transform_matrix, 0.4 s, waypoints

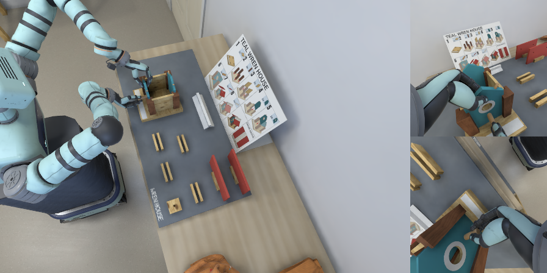R 504 67 83, 100 4 -7, -6 -1 -100, 3, tips 13 31 104, 21 45 105, 7 48 106. L 543 73 164, 1 -54 -84, -100 -1 -1, 3, tips 14 -32 103, 15 -47 105, 4 -48 105. Base. Camera 514 -531 1044, 20 33 -92, 94 -33 9
right matrix: 0.041 -0.065 0.997 0.504 -0.999 -0.013 0.040 0.067 0.010 -0.998 -0.065 0.083; gripper: 0.003; thumb: 0.013 0.031 0.104; index: 0.021 0.045 0.105; middle: 0.007 0.048 0.106
left matrix: -0.001 -1.000 0.012 0.543 -0.843 -0.005 -0.538 0.073 0.538 -0.011 -0.843 0.164; gripper: 0.003; thumb: 0.014 -0.032 0.103; index: 0.015 -0.047 0.105; middle: 0.004 -0.048 0.105
base: 0.000 0.000 0.000

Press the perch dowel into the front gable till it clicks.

right matrix: 0.037 -0.064 0.997 0.511 -0.999 -0.012 0.036 0.066 0.010 -0.998 -0.064 0.084; gripper: 0.000; thumb: 0.014 0.046 0.098; index: 0.019 0.038 0.102; middle: 0.004 0.036 0.100
left matrix: 0.004 -1.000 0.005 0.543 -0.845 -0.006 -0.535 0.072 0.535 -0.002 -0.845 0.158; gripper: 0.000; thumb: 0.015 -0.049 0.096; index: 0.017 -0.034 0.100; middle: 0.004 -0.040 0.102
